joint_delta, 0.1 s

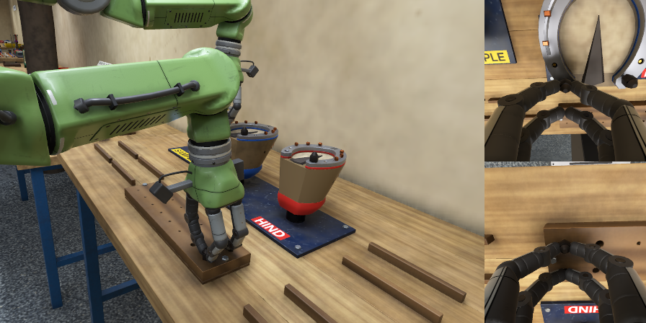R joints -14 -40 34 100 144 107 71, 317 -145 40, 11 0 -99, 1 100 0, 7, tips 19 -12 146, 18 12 145, -18 5 144, -18 -5 144. L joints -7 -9 82 22 45 -127 138, 503 144 168, -11 1 -99, -8 -100 0, 9, tips 18 13 146, 18 -13 147, -18 -7 145, -18 8 145. Torso joints 818. Base. Camera 58 -527 346, 58 74 -33, 80 -60 6

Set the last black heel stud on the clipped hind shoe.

R500501500499500499500493t500521489i500471484m500477486r500523486 L498504481518492495403491t500495498i500509497m500504499r500496499 B500500500
